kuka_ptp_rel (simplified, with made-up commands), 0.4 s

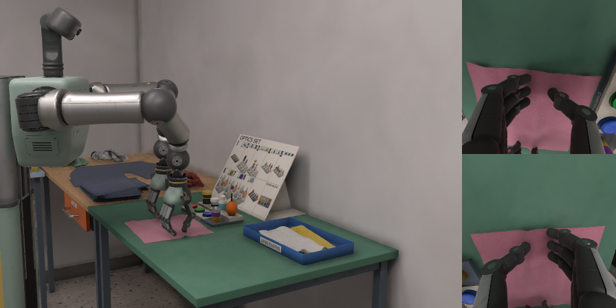R joints 95 16 -114 105 -67 0 -28, 450 -49 28, -2 0 -100, -90 -43 2, 27, tips 0 -23 145, 23 21 146, 0 21 146, -23 21 146. L joints 97 32 -117 124 -66 -6 24, 385 134 31, -4 -2 -100, 90 43 -4, 27, tips 0 24 145, 23 -22 147, 0 -21 146, -23 -21 147. Torso joints 717. Base. Camera 546 -1745 566, 5 98 -17, 100 -5 0

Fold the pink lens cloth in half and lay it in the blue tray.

R: PTP_REL {A1 -0.15, A2 -0.17, A3 0.04, A4 -0.29, A5 -0.05, A6 0.05, A7 0.41}
R: GRIP(26.5)
L: PTP_REL {A1 -0.48, A2 -1.89, A3 0.03, A4 2.41, A5 -0.94, A6 -2.66, A7 3.68}
